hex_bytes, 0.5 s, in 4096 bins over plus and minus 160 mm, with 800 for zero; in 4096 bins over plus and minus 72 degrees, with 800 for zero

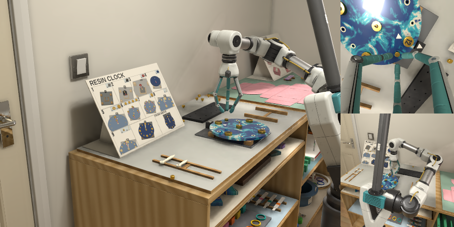R 239 491 1607, 0 100 0, -77 0 64, 25, tips 0 -19 199, 16 9 200, -16 10 200. Base. Camera 1418, 0 30 95, 100 0 0

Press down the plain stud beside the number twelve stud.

7FA8D1977800800800DB6800800800800800800800800800800800800
